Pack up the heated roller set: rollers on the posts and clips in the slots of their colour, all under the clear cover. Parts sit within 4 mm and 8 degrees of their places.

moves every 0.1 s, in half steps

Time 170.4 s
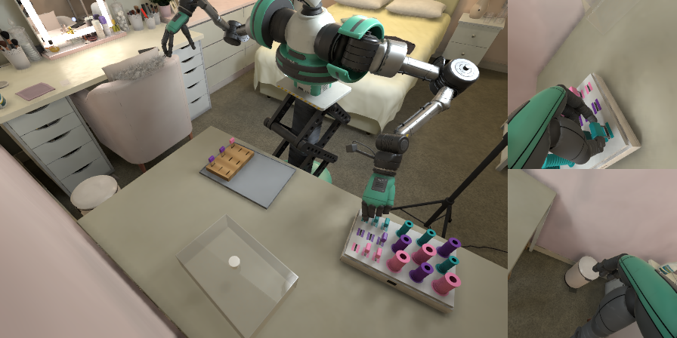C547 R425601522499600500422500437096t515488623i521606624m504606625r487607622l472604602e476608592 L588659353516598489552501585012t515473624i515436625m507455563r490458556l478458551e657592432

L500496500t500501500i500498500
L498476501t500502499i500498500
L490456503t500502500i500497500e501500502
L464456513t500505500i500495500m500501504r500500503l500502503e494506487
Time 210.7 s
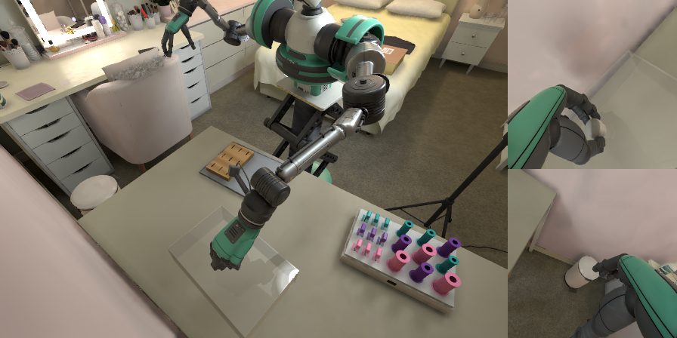C547 R424601522499600500422500437096t515488623i521606624m504606625r487607622l472604602e476608592 L487637312500600500579500562021t515472624i523435624m506436624r490460559l479460553e569579382

L504412501r500499497l500500498
L513416502e523460500
L535432504500498500500e544458495
L561458507500496500500r499499499l500499499
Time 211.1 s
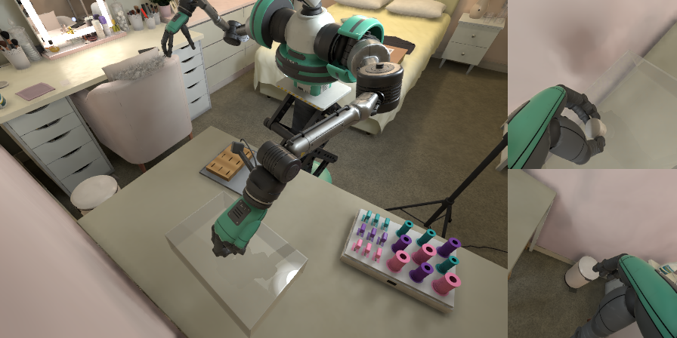C547 R424601522500600500422500437096t515488623i521606624m504606625r487607622l472604602e476608592 L492622313500600500578500562021t515472624i523435624m506436624r490459557l479460552e575571382

L583482511
L593492512502496499500
L597496511502494499500r500499499l500499499
L596498513500494500500
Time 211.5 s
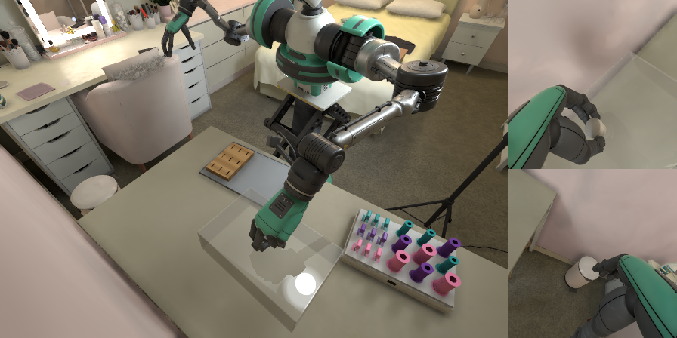C547 R425601522500600500422500437096t515488623i521606624m504606625r487607622l472604602e476608592 L513621315500600500576500565021t515472624i523435624m506437624r490458556l478458551e596570381

L596498513500494500500
L596496513502494499500
L597496511502494499500
L597496511502494499500
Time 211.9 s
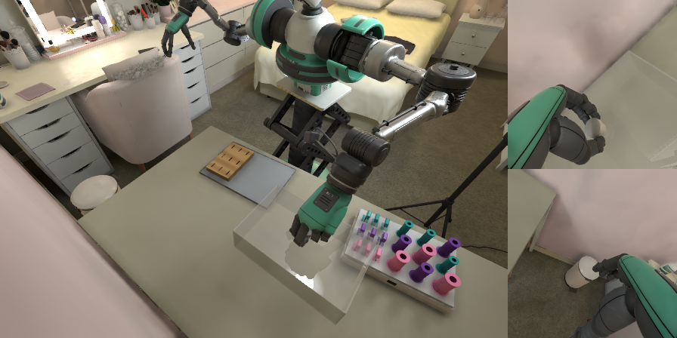C547 R425601522500600500422500437096t515488623i521606624m504606625r487607622l472604602e476608592 L534621318500600500572500569021t515472624i523435624m506437624r490457556l478458550e616574386

L595498512502494499500
L595496512502494499500
L596496513502494499500
L595496512500494500500
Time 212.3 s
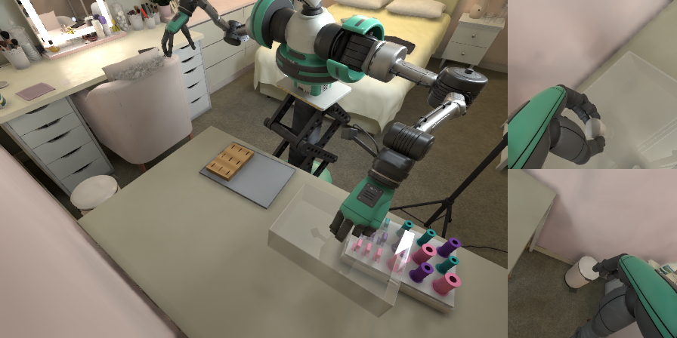C547 R425601522500600500422500437096t515488623i521606624m504606625r487607622l472604602e476608592 L555621320500600500569500572020t515472624i523435624m506437624r490457556l478458550e631580394

L595498512500494500500e548538544
L595496512e544540543
L595496512502496499500t500487497e541536546
L596498513501494498500e536530546
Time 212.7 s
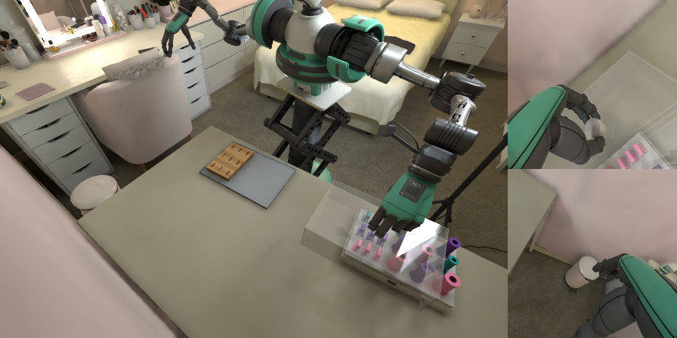C547 R425601522499600500422500437096t515488623i521606624m504606625r487607622l472604602e476608592 L576621323500600500566500575021t515472624i523435624m506437624r490457556l478458550e642589404

L595496512e533530547
L595496512500496500500
L591496511
L584498511502498499500
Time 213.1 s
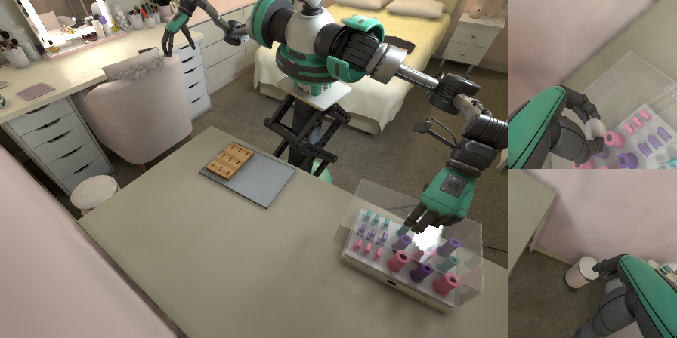C547 R425601522499600500422500437096t515488623i521606624m504606625r487607622l472604602e476608592 L594621325500600500564500577020t514472624i523435624m506437624r490457556l478458550e648595414

L567504507
L542514507t501485496i499508499m500508498e508514521
L520516503499498498500e503512512
hold
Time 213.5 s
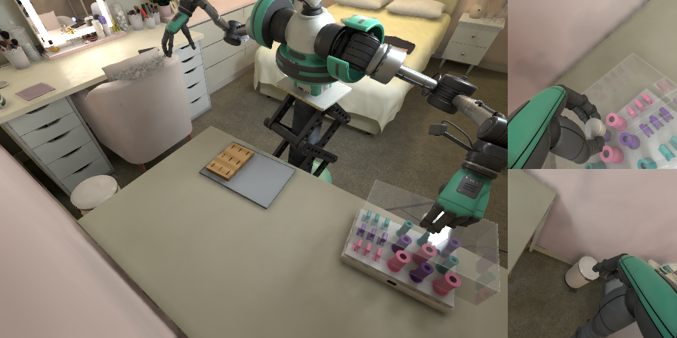C547 R425601522499600500422500437096t515488623i521606624m504606625r487607622l472604602e476608592 L605624326501600501563499578019t514471624i523435625m506438625r490457556l478458550e650597418

hold
Lt502485495i499509497
hold
hold
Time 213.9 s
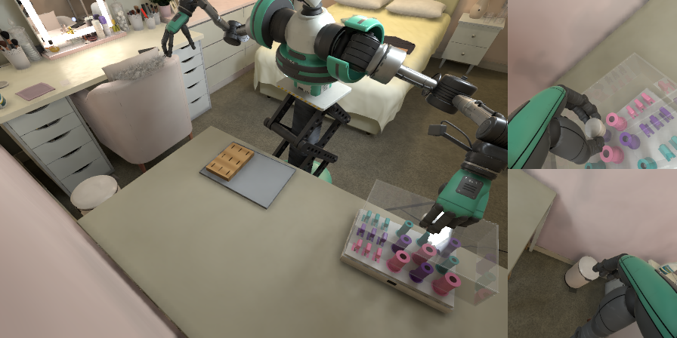C547 R425601522499600500422500437096t515488623i521606624m504606625r487607622l472604602e476608592 L604624326501600501563499578019t514471624i524436625m506438625r490457556l478458550e650597418

hold
hold
L499496502
hold
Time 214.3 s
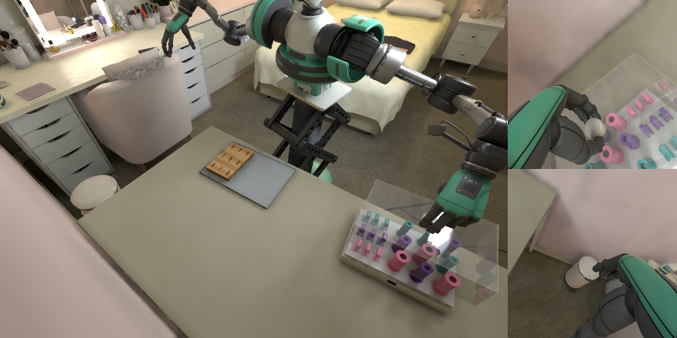C547 R425601522499600500422500437096t515488623i521606624m504606625r487607622l472604602e476608592 L604624326501600501563499578019t514471624i524436625m506438625r490457556l478458550e650597418

hold
hold
hold
hold
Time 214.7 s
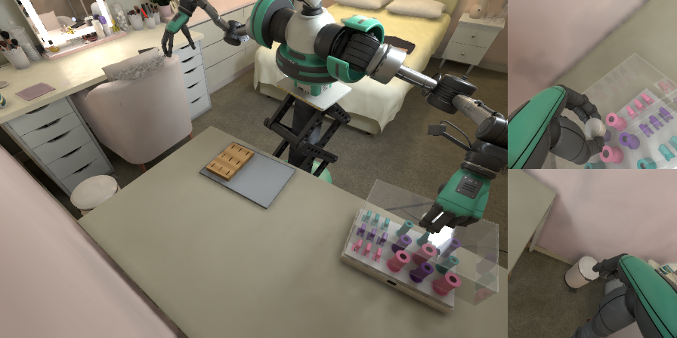C547 R425601522499600500422500437096t515488623i521606624m504606625r487607622l472604602e476608592 L604624326501600501563499578019t514471624i524436625m506438625r490457556l478458550e650597418

L500496500
Lt503485496m500507497
hold
L500498500
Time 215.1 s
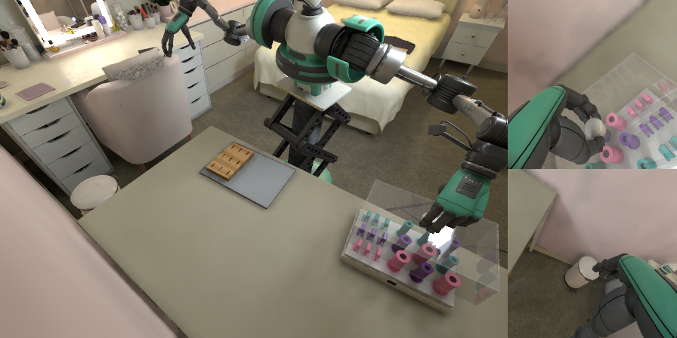C547 R425601522499600500422500437096t515488623i521606624m504606625r487607622l472604602e476608592 L604624326501600501563499578019t515471624i524436625m506439625r490457556l478458550e650597418

L501502502
L501504502502498499500
L501506502503496497500
L498508501505496496500
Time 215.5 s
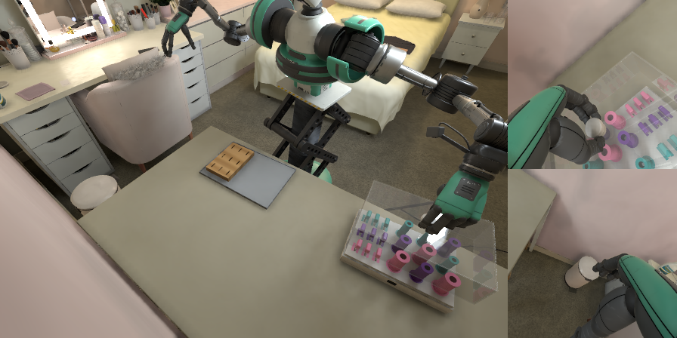C547 R425601522499600500422500437096t515488623i521606624m504606625r487607622l472604602e476608592 L604625326502600502562497579019t515472624i524436625m506439625r490457556l478458550e650597418

L498508501507496496500
L498508501507494494500
L498510501505494494500
L493516498505496494500
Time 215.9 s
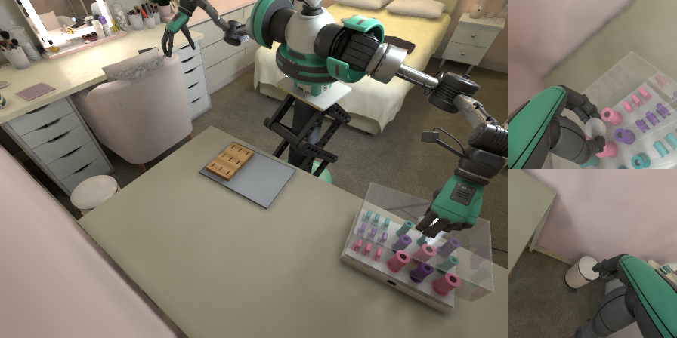C547 R425601522499600500422500437096t515488623i521606624m504606625r487607622l472604602e476608592 L604628326505600507558491581019t515472624i524436625m506439625r490457556l478458550e650595416

L491522497505496494500
L488522495505496496500
L491518497
L493514498502498499500
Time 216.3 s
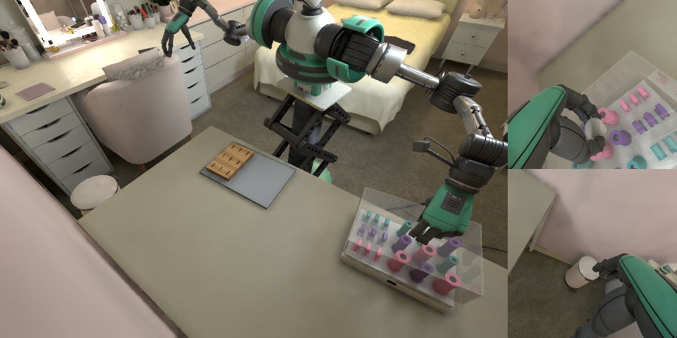C547 R425601522499600500422500437096t515488623i521606624m504606625r487607622l472604602e476608592 L602633325508599511556487582019t515471624i524436625m506439625r490457556l478458550e649594414

L498508499
L500504500
hold
hold
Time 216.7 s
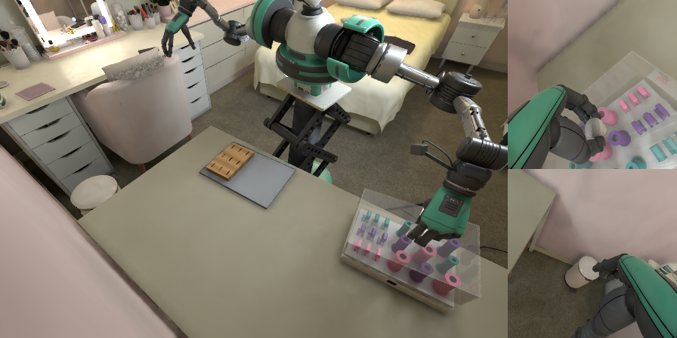C547 R425601522499600500422500437096t515488623i521606624m504606625r487607622l472604602e476608592 L602635325508599511556487582019t515471624i524436625m506439625r490457556l478458550e648593414

hold
L498504501499506496500
L498512501498510494500
L498514501
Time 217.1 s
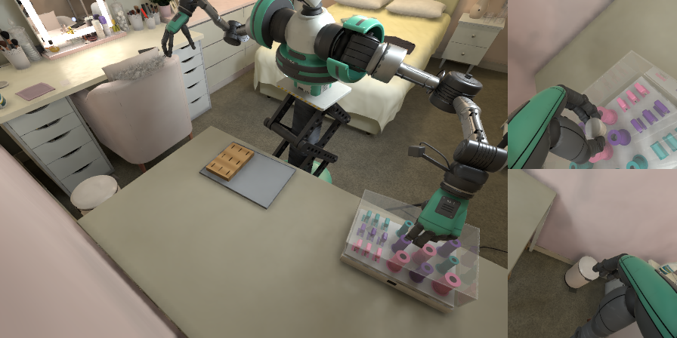C547 R425601522499600500422500437096t515488623i521606624m504606625r487607622l472604602e476608592 L602637325511599510559486580019t515471624i524436625m506439625r490457556l478458550e648593414

L498514501498502499500e498510501
L500512500
L502508501
L505504503
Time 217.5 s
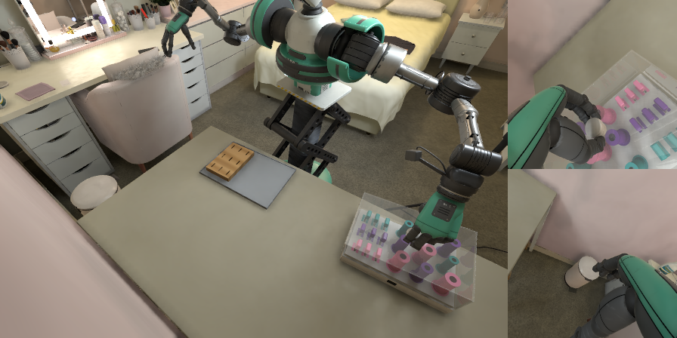C547 R425601522499600500422500437096t515488623i521606624m504606625r487607622l472604602e476608592 L602640325511599509559486579019t515471624i524436625m506439625r490457556l478458550e648595414

L507500502
L509498503
L512498505
L512502505499500502500
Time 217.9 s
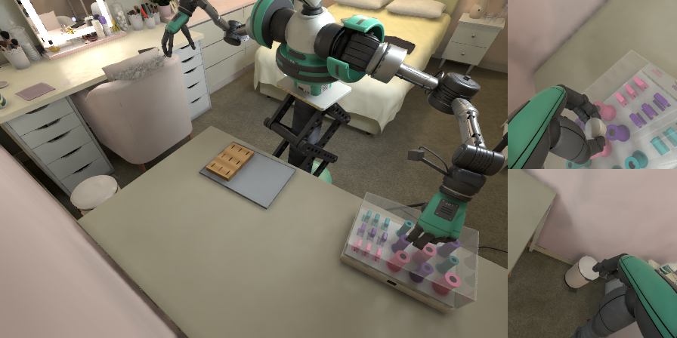C547 R425601522499600500422500437096t515488623i521606624m504606625r487607622l472604602e476608592 L604640326511599509559486579019t515471624i524436625m506439625r490457556l478458550e649595415

L509506503498500507500
L507508504496500507500
L507508504496500507500
L507508504498500507500
